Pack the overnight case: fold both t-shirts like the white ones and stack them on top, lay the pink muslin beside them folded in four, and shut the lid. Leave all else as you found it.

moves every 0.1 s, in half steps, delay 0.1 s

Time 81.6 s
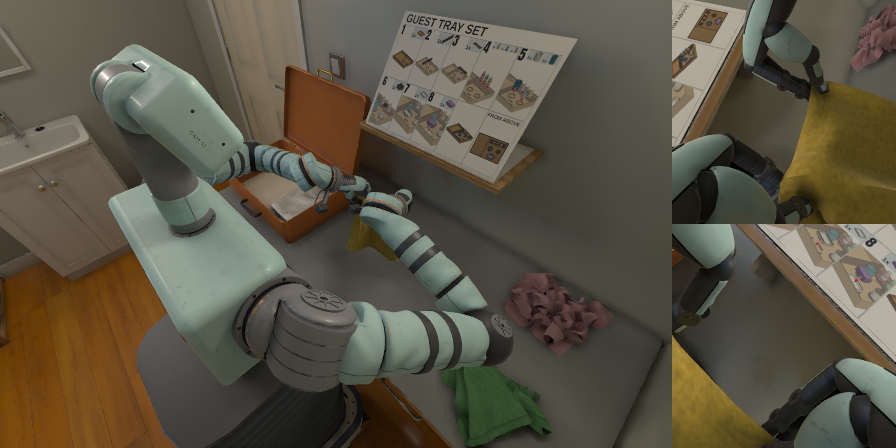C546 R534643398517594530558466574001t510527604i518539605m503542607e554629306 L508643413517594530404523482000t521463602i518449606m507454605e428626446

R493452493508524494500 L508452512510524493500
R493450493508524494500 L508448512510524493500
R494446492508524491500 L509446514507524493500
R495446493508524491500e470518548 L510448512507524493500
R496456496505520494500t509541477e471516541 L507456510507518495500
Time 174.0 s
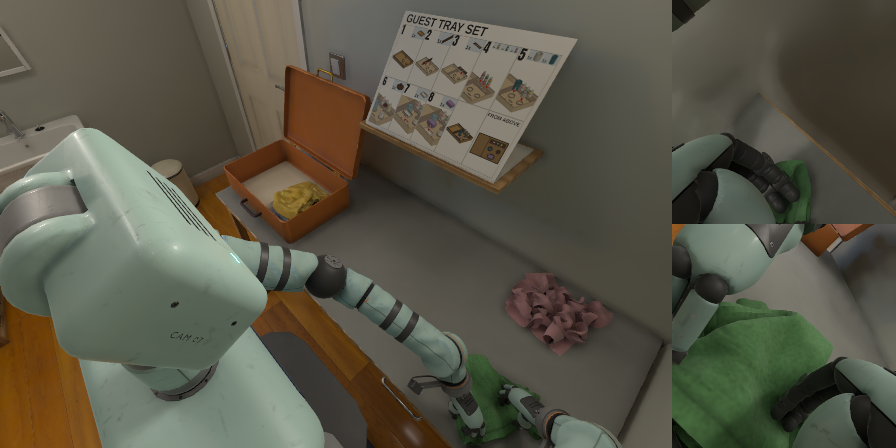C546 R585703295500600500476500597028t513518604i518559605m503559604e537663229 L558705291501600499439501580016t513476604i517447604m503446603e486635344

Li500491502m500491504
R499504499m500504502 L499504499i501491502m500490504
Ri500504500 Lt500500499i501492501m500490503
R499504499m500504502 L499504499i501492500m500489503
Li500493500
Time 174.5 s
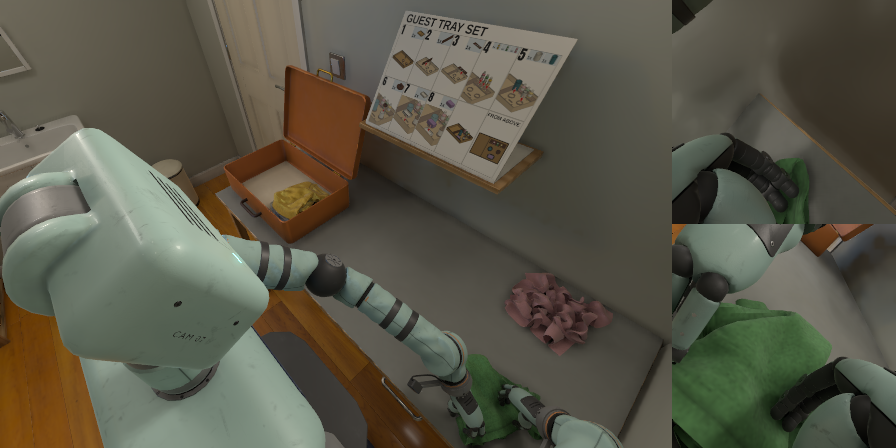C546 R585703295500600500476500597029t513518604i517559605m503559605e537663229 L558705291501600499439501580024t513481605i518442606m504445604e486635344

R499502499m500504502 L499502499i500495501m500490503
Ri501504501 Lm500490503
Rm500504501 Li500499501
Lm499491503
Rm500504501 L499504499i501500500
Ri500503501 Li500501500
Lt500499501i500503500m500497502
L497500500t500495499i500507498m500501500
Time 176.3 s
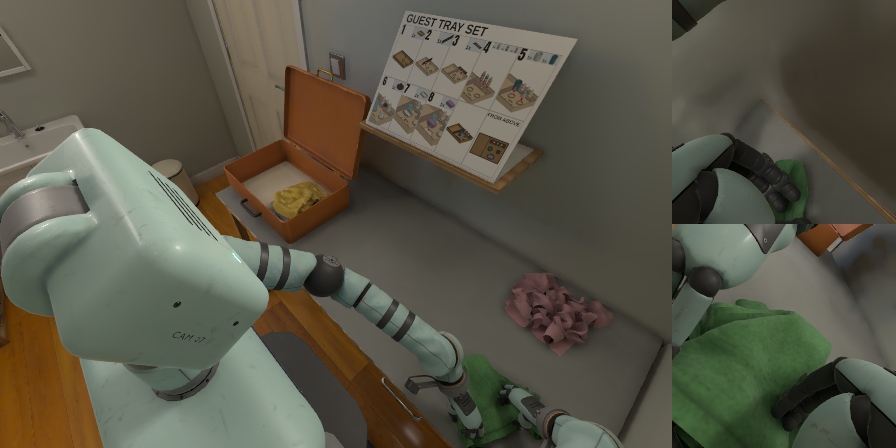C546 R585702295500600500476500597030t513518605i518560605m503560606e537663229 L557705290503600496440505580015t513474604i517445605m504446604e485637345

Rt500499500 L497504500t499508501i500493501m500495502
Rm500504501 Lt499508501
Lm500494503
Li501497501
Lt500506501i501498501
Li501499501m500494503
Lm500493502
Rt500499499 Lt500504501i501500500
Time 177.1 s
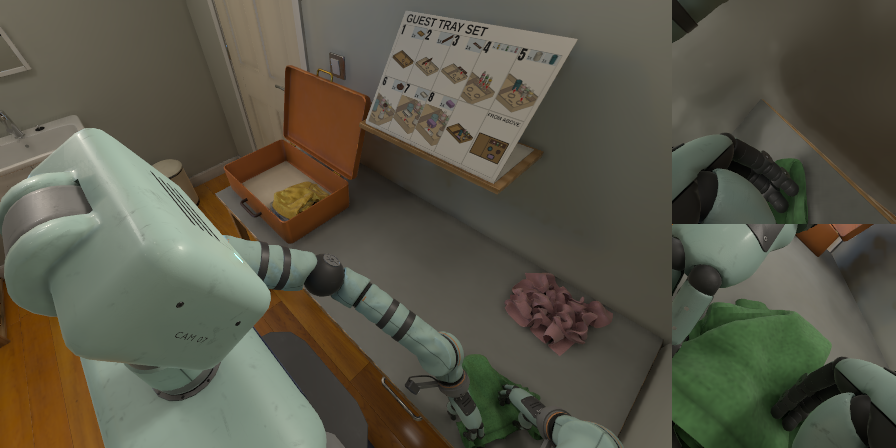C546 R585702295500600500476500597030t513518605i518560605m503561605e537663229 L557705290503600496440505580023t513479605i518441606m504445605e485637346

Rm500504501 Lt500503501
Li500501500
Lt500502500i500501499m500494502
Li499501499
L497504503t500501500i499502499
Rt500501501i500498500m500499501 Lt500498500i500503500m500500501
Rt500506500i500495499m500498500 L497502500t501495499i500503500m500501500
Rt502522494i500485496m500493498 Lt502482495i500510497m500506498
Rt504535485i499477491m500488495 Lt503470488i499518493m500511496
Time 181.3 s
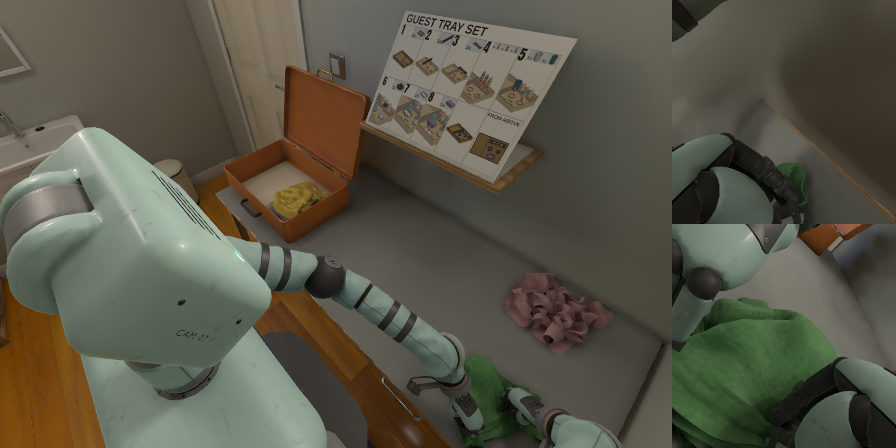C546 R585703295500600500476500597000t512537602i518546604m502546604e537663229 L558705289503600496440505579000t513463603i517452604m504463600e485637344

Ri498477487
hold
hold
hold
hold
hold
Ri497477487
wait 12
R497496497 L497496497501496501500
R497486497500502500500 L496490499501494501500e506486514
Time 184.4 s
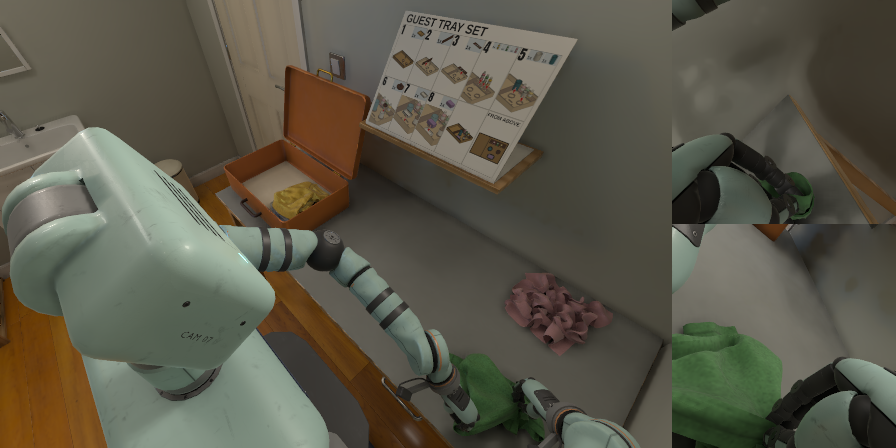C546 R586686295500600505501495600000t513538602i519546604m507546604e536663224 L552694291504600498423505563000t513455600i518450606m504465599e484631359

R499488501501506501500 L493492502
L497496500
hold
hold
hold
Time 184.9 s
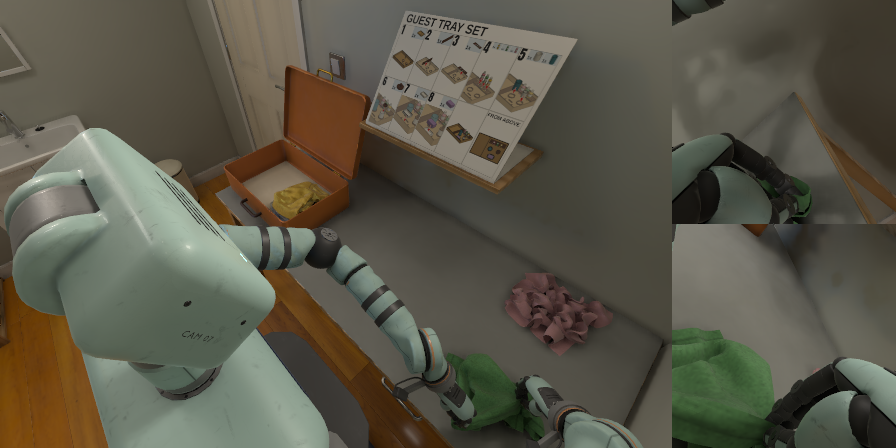C546 R586684296500600505505495600000t513538602i519546604m507546604e536663224 L551693291504600498421505561000t513455600i518450606m504465599e483631359

hold
L494498500
hold
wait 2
R497484503501504499500 L495484509499496499500
R496468507504510498500 L491470519497492497500
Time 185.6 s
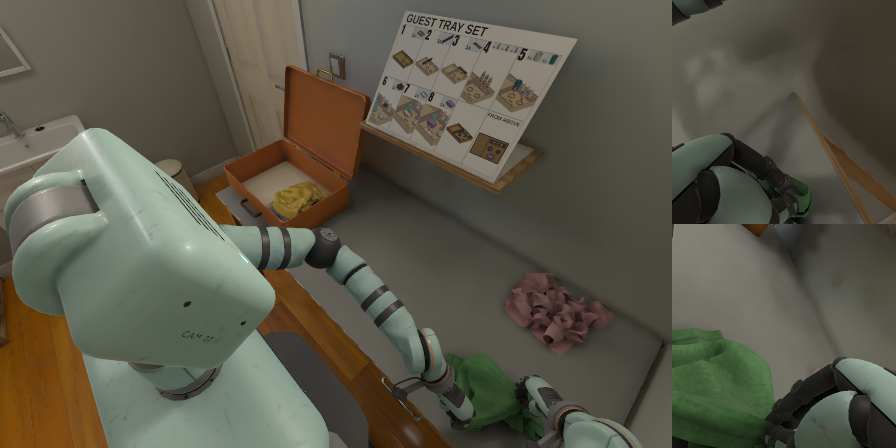C546 R586684296500600505505495600000t513538602i519546604m507546604e536663224 L551693291504600498421505561000t513455600i518450606m504465599e483631360

R494454513504514498500 L486456528496488496500
R492446517507516498500 L483448536495484493500
R491446519507518498500e502500513 L485446540495482493500
R491448519507520498500e502502515 L486446542495482493500
R491450519507518498500e503502514 L486448542495484493500
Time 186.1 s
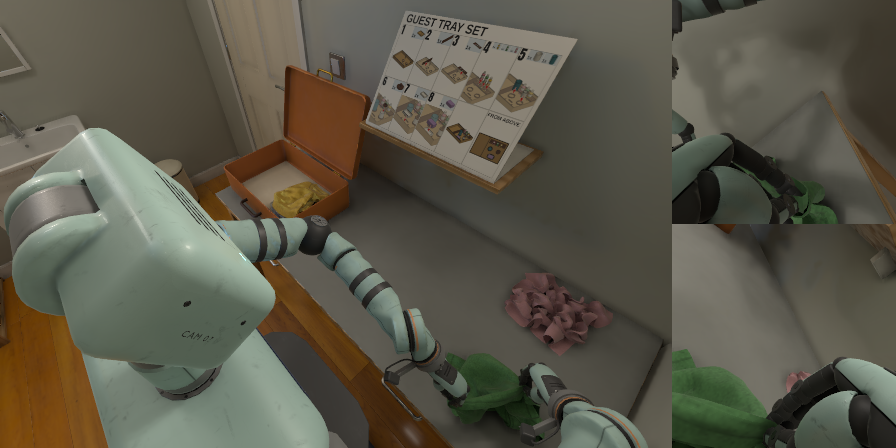C546 R585673300502599510518490598000t513538602i519546604m507546604e537663225 L548682299509599495414510550000t513455600i518450606m504465599e477630370

R491454519508514500500e504500517 L486452545497484494500
R491456522508512497500 L488452546498486493500
R490458523510512495500 L488454549498486490500
R490460523508510497500 L487456550497486492500
R488460525508510497500 L488458552497486492500
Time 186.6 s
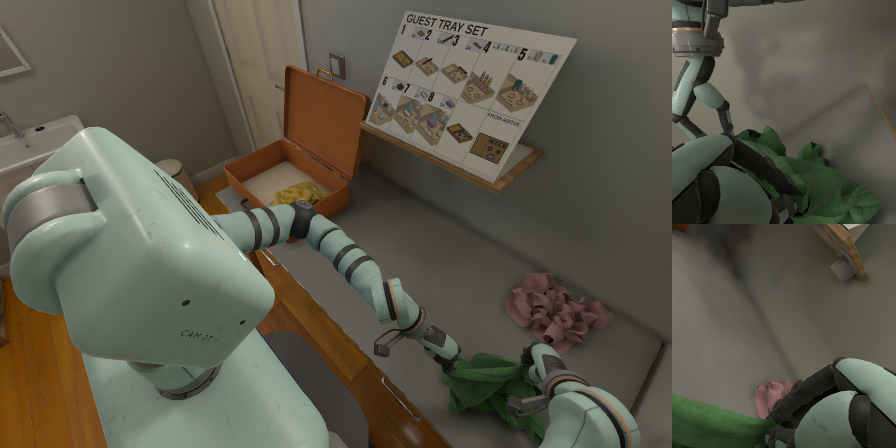C546 R584660306507598518532481593000t513538602i519546604m507546604e538663231 L545668313518598493408519535000t513455600i518450606m504465599e467627382

R490462526508510497500 L490458553498488490500
R490464526508510497500 L490460553500488492500
R487464526510510495500 L491460554498486493500
R486464528510510495500e496504534 L490460556497486492500
R484464526508510497500e496504537 L488460554497486492500
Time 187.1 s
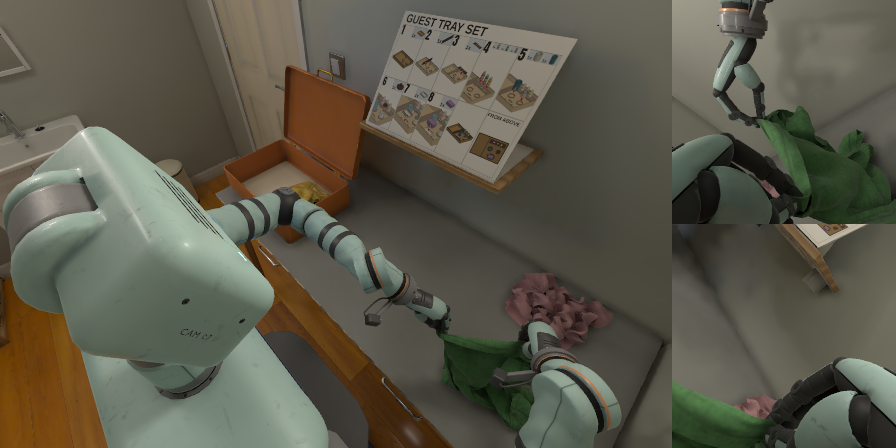C546 R582651313512596524539473588000t513538602i519546604m507546604e539663236 L543658327525597494407526524000t513455600i518450606m504465599e459625389

R483464528508510497500 L488460554498486490500
R483464528510510495500 L488458554498486490500i498529485
R483464528510508495500 L488458552498488490500e463478523
R481466526510506495500 L487458550499488489500
R479466526511504494500 L487458550499488489500m500502499
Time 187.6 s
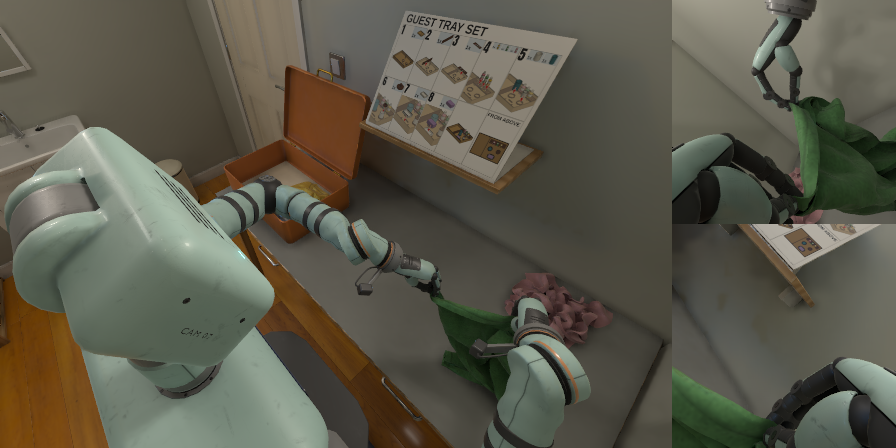C546 R578642321517594531546465582000t513538602i519546604m507546604e538663245 L541647342535594495407535512000t513455600i518450606m504465599e448620396

R476466529510502492500 L487460550501488490500
R476466529510502492500 L487460550502488489500t505475482
R477466531511502494500e508492521 L485460552501488487500
R475466531511502494500e518488513 L485460552499488489500
R473466532511502494500e512490519 L487460550499488489500i498529484
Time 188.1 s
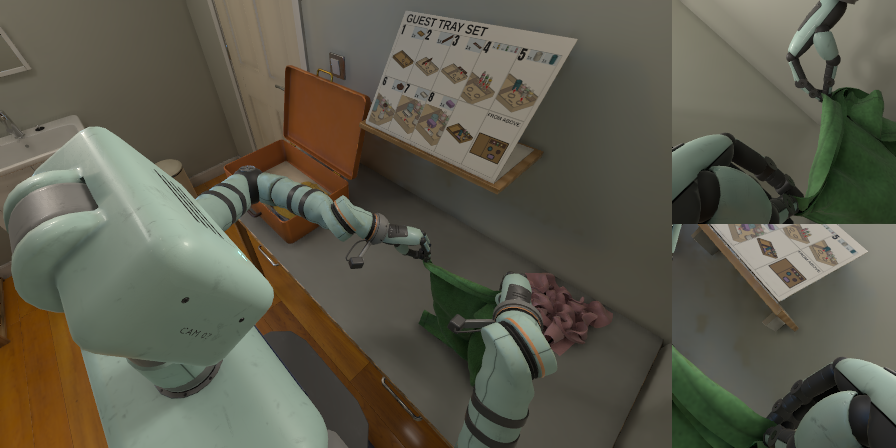C546 R572633330524589539545455577000t513538602i519546604m507546604e538662252 L538636357545589500411545501000t513455600i518450606m504465599e437616400

R473468532511502494500e501492528 L487460550501488487500
R470468533511502494500e507490525 L485460552501488487500
R469468531510502495500e516484518 L485460549501488487500
R476474527508502497500e512486514 L488470537501490490500
R484482518506500497500e502494513 L493480523500494494500
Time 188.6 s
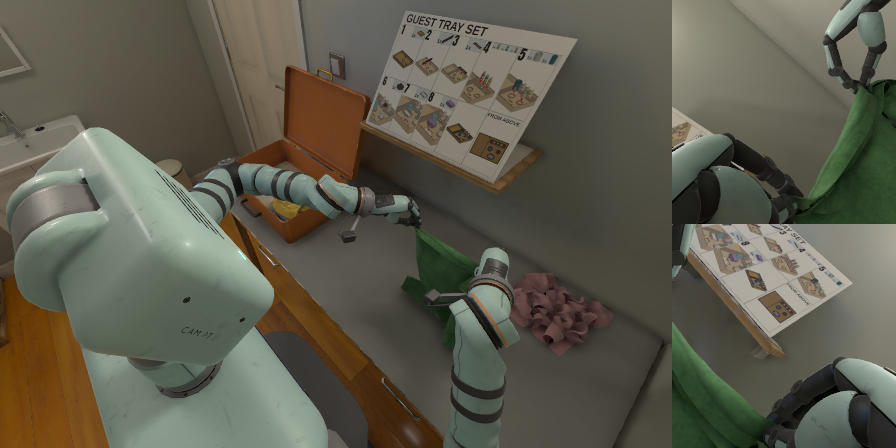C546 R565625340530584546544445571000t513538602i519546604m507546604e541659258 L535626371554584505417555492000t513455600i518450606m504465599e427612402

R492492506504500498500 L498488511
L499494501501498499500
R498496496
hold
hold
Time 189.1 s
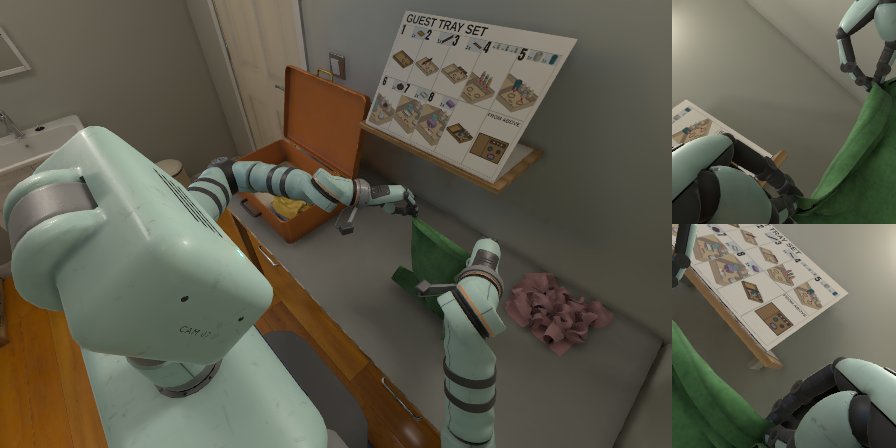C546 R563623342531582548544443569000t513538602i519546604m507546604e540659260 L534623375557582507419557489000t513455600i518450606m504465599e424611402

hold
hold
R501498496 L501496496
hold
hold
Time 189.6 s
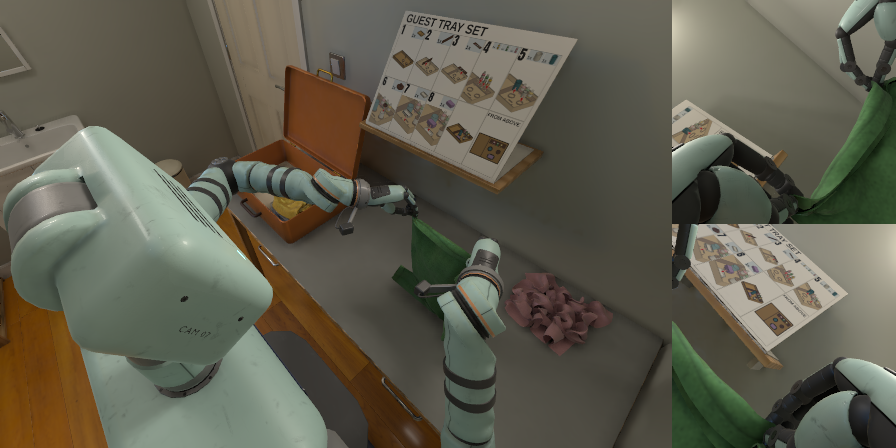C546 R563623342531582548544443569000t513538602i519546604m507546604e540659260 L534623375557582507419557489000t513455600i518450606m504465599e424611402

hold
L500496497
hold
hold
R500496497
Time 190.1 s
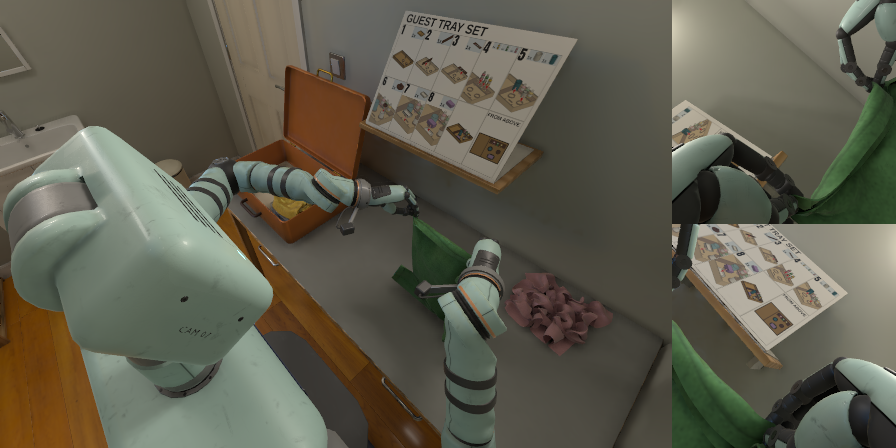C546 R563623342531582548544443569000t513538602i519546604m507546604e540659260 L534623375557582507419557489000t513455600i518450606m504465599e425611402

R500488497e493494505 L500488497e500500497
R498472496e483482509 L498474496e500496492
R498458496e479466508 L497458497e499486489
R497448497e479458511 L497448497e499476489
R497444497e481454512 L497444497e501470490
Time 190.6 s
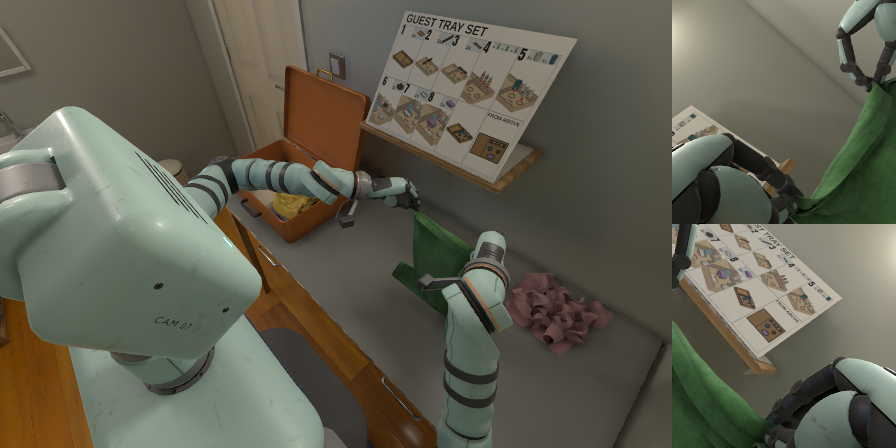C546 R563614342531582549544442569000t513538602i519546604m507546604e536652263 L534614375557582507419557489000t513455600i518450606m504465599e425608401

R500450497e485456508 L498450496e501470490
R500458497e486460501 L501458499e500472492
R500460497e487460499 L501460499e500472492
R500458497e489460501 L500460497e500472492
R500458497e487460502 L500460497e501472493
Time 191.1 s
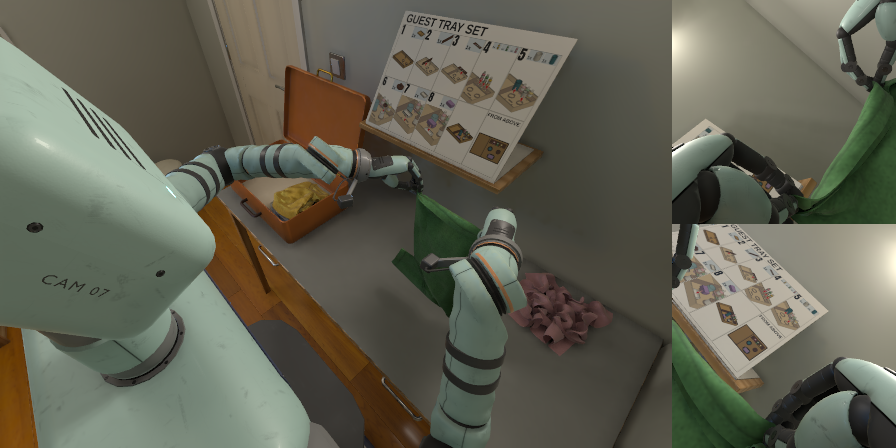C546 R563603342531582549544443569000t513538602i519546604m507546604e533643264 L534603375557582507419557489000t513455600i518450606m504465599e425601399

R500462497e486462503 L500460497e501474493
R499466499e483464501 L500464497e500478492
R499476499e480470495 L500476497e498486490
Re486486498 Le500498492
hold
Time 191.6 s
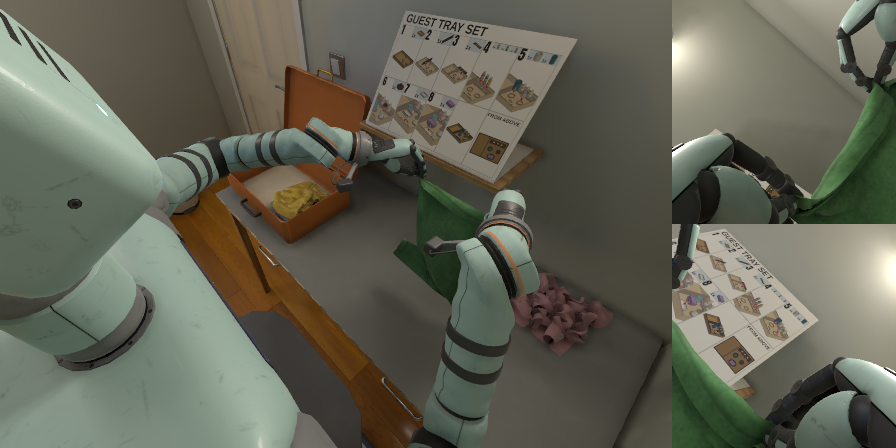C546 R563595342531582549544442569000t513538602i519546604m507546604e528632264 L534595375557582507419557489000t513455600i518450606m504465599e425594396

hold
hold
R500494497 L499494499
hold
hold
hold
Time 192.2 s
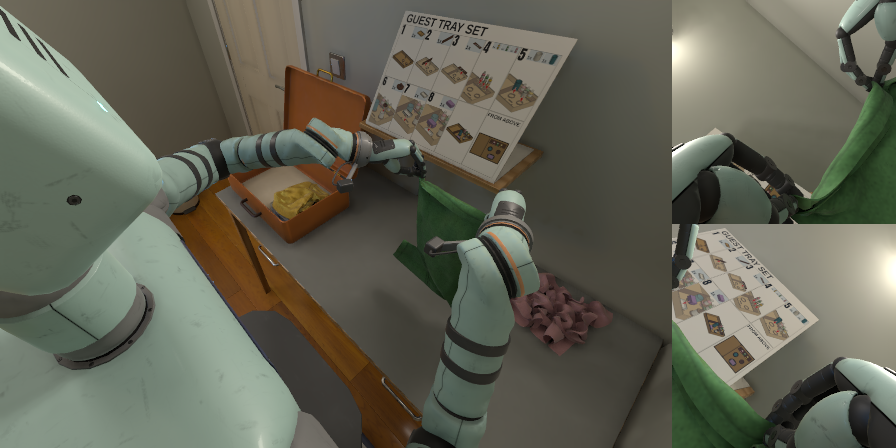C546 R563595342531582548544443569000t513538602i519546604m507546604e528633264 L534596375557582507419557489000t513455600i518450606m504465599e425595396

hold
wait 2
B497504500
B491513500
B483523500
B475533500
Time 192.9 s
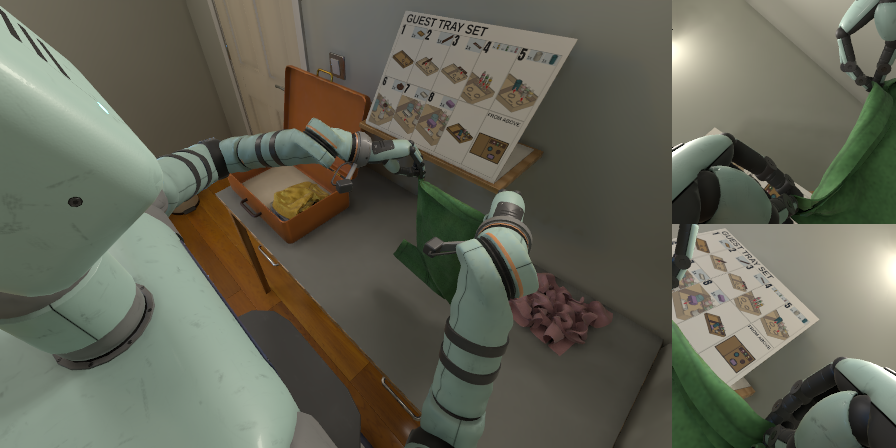C546 R561596342530582549544443569000t513538602i519546604m507546604e521633266 L532596375556583507418557489000t513455600i518450606m504465599e418595398

B469541500
B465546499
R492494500499500499500 B464548499
B464548500
B467544500
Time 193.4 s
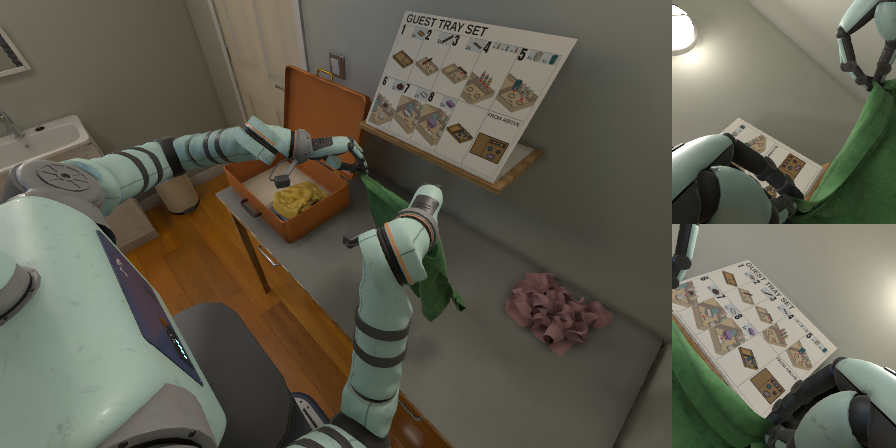C546 R528595348531582548544443569000t513538602i519546604m507546604e491633272 L499595381557582507419558490000t513455600i518450606m504465599e388595403

B472537500
B479528500
B487518500
B495508500
hold
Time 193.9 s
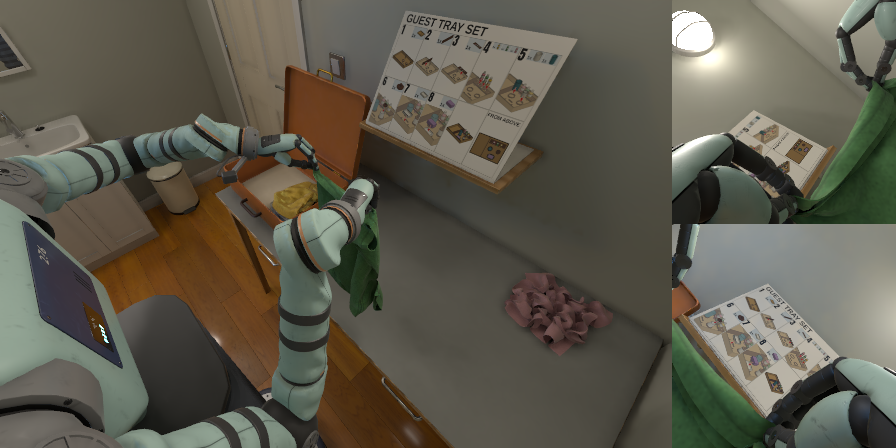C546 R508595352532582548544443569000t513538602i519546604m507546604e475633274 L479595385557582507419558489000t513455600i518450606m504465599e373595407

R513502498
hold
hold
hold
hold
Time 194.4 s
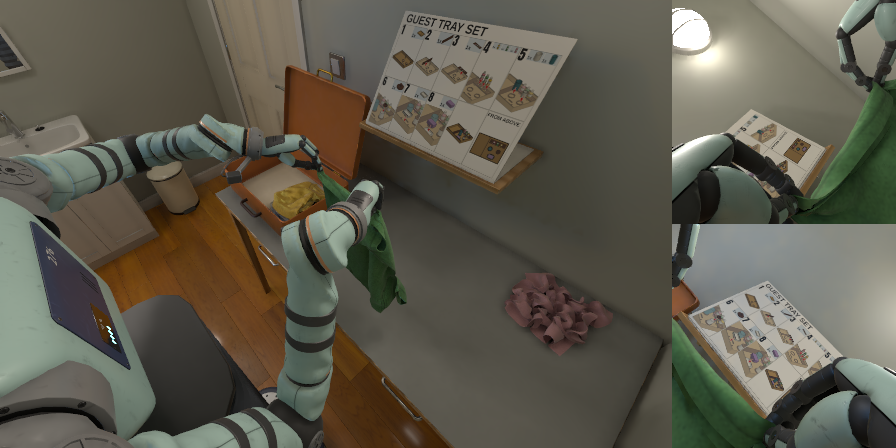C546 R511596352531582548544443569000t513538602i519546604m507546604e475633275 L482596385556582507418557490000t513455600i518450606m504465599e372595407

hold
hold
hold
hold
hold
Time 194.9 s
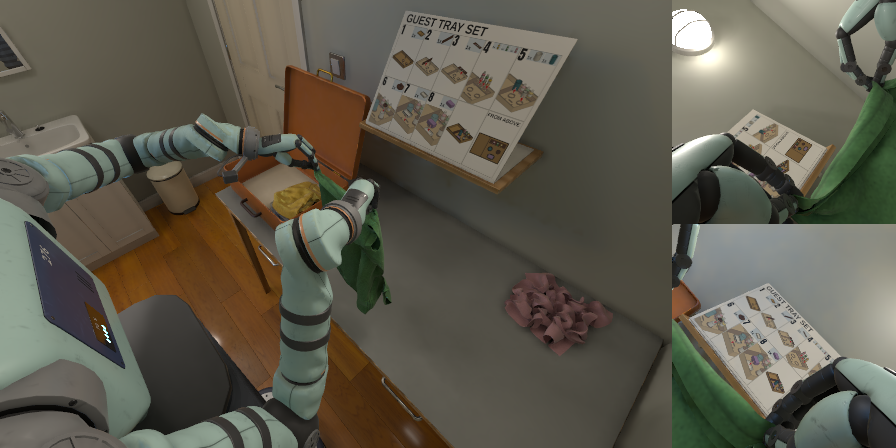C546 R510595352531582548544443569000t513538602i519546604m507546604e475633275 L481596385557582507419557489000t513455600i518450606m504465599e372595407

hold
hold
hold
hold
hold
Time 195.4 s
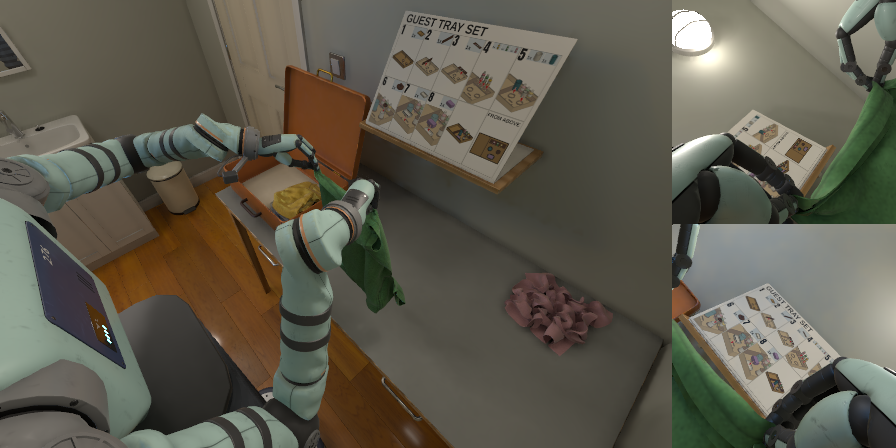C546 R510595352531582548544443569000t513538602i519546604m507546604e475633275 L481595385557582507419557489000t513455600i518450606m504465599e372595407

hold
hold
hold
hold
hold
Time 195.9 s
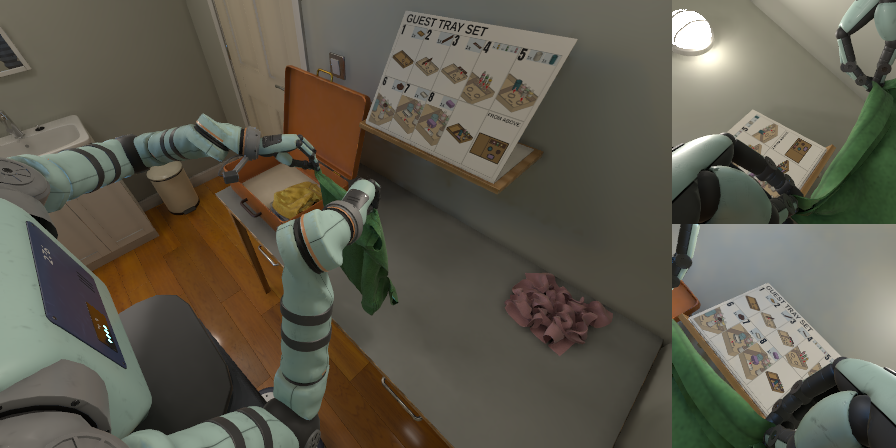C546 R510595352531582548544443569000t513538602i519546604m507546604e475633275 L481596385557582507419557489000t513455600i518450606m504465599e372595407

hold
hold
hold
hold
hold
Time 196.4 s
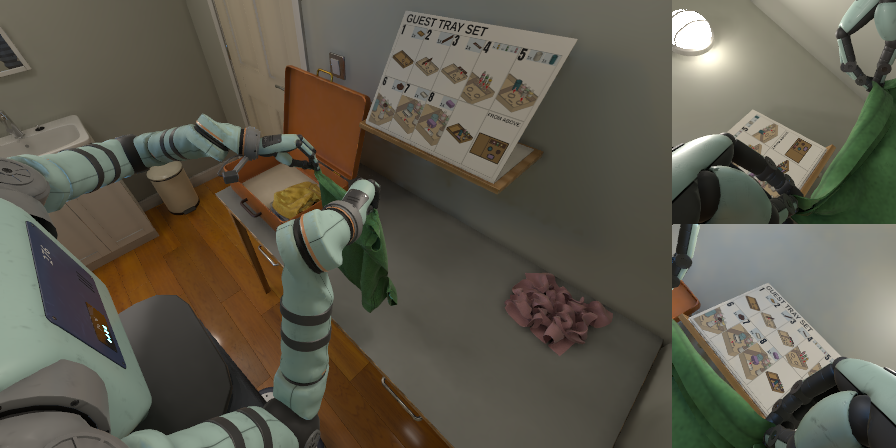C546 R510595352531582548544443569000t513538602i519546604m507546604e475633275 L481596385557582507419557489000t513455600i518450606m504465599e372595407

hold
hold
hold
hold
hold
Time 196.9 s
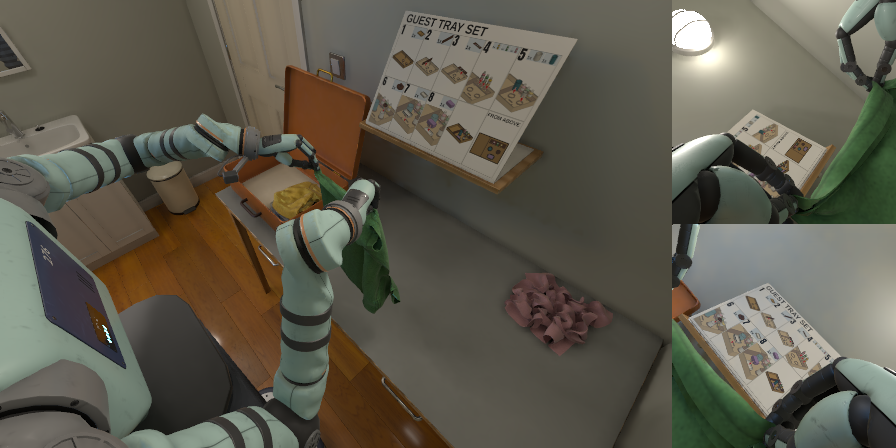C546 R510595352531582548544443569000t513538602i519546604m507546604e475633275 L481596385557582507419557489000t513455600i518450606m504465599e372595407

hold
hold
hold
hold
hold
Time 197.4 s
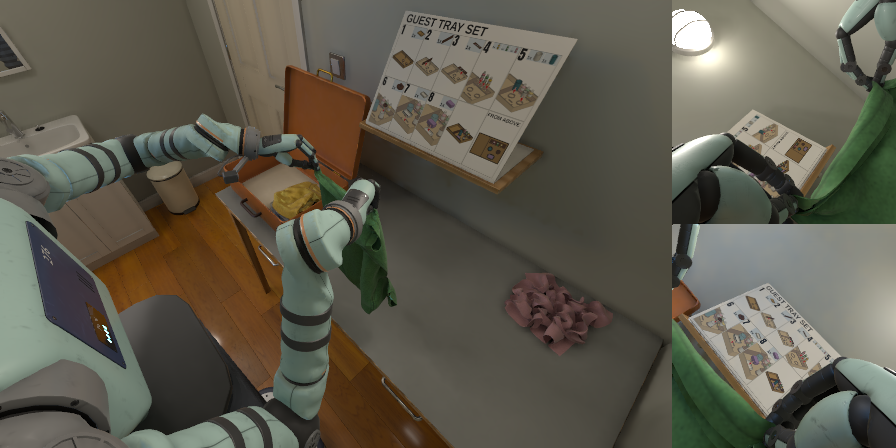C546 R510595352531582548544443569000t513538602i519546604m507546604e475633275 L481596385557582507419557489000t513455600i518450606m504465599e372595407

hold
hold
hold
hold
hold
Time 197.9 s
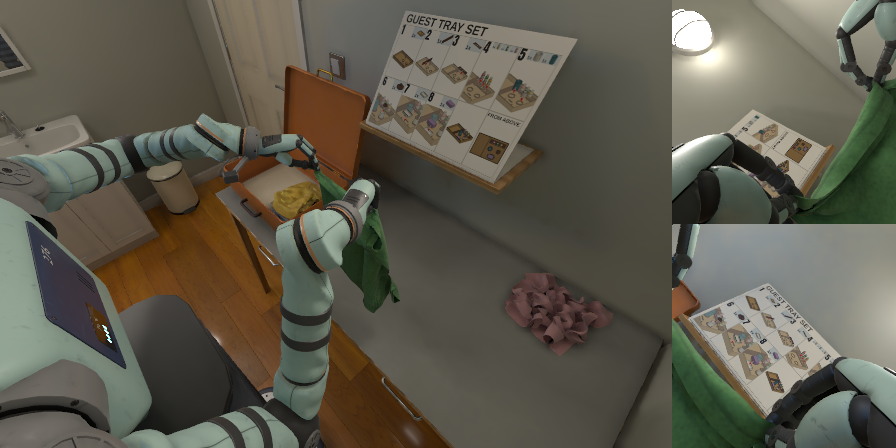C546 R510595352531582548544443569000t513538602i519546604m507546604e475633275 L481596385557582507419557489000t513455600i518450606m504465599e372595407

hold
hold
hold
hold
hold
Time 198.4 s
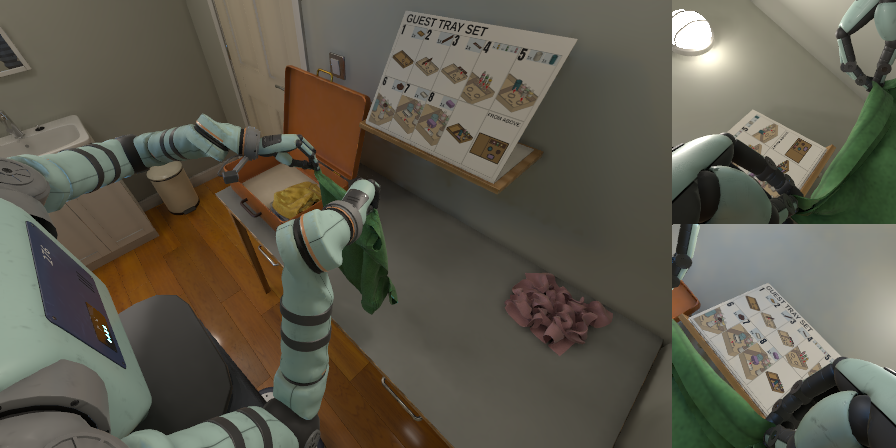C546 R510595352531582548544443569000t513538602i519546604m507546604e475633275 L481596385557582507419557489000t513455600i518450606m504465599e372595407

hold
hold
hold
hold
hold
R487496488497498503500e508498494 L485496489500498503500
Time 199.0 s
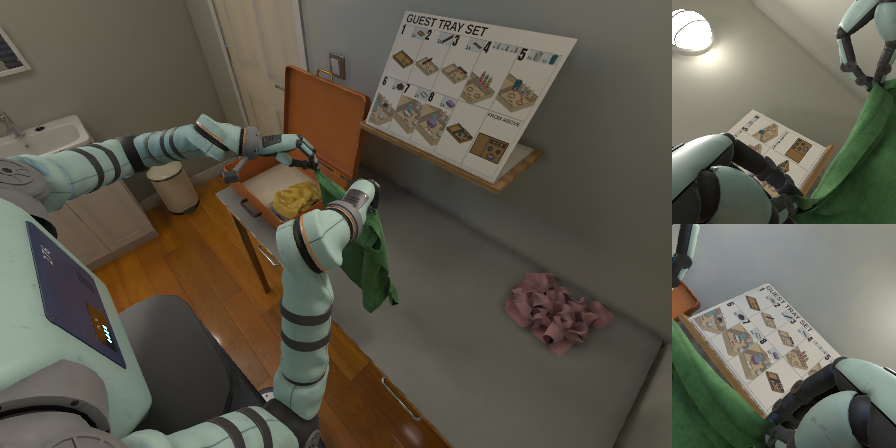C546 R510595352531582548544443569000t513538602i519546604m507546604e475633275 L481596385557582507419557489000t513455600i518450606m504465599e372595407

R472496480493498505500e518496489 L472496480499498507500
R462498474490496505500e524494489 L462496471498496511500
R456498468488496508500e524494492 L453498465498496514500
R457498467486496509500e520492499 L453498465498496517500
R462498471486496509500e513492504 L459496468498494517500
